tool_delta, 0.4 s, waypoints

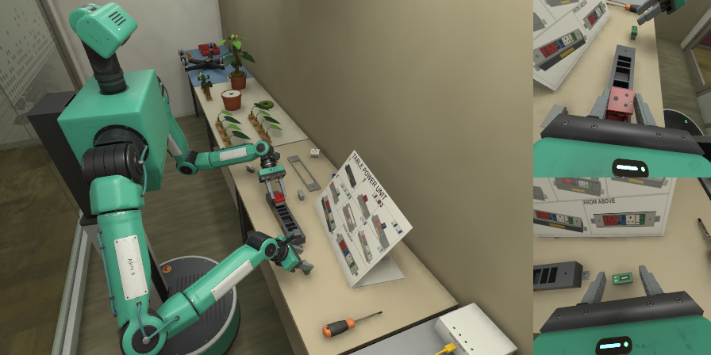R 91 862 641, 65 70 28, 39 0 -92, 60. L 12 853 959, 26 60 -76, -94 -1 -34, 43. Base. Camera 942, -3 62 78, 100 4 0

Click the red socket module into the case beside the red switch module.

R500499500501500499500 L492498507500500500490 B500501500
